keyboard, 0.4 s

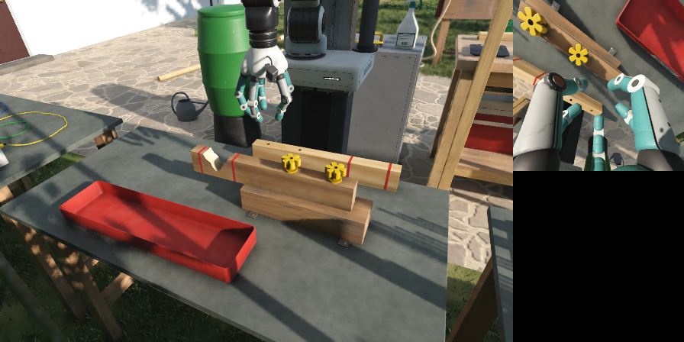R 4 306 708, 0 100 0, -70 0 72, 60, tips 0 -39 147, 35 -11 146, 22 30 146, -21 30 146, -36 -11 146. Base. Camera 584, -3 56 83, 100 6 0

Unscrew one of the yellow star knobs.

> d45 f41 s46 e34 z4
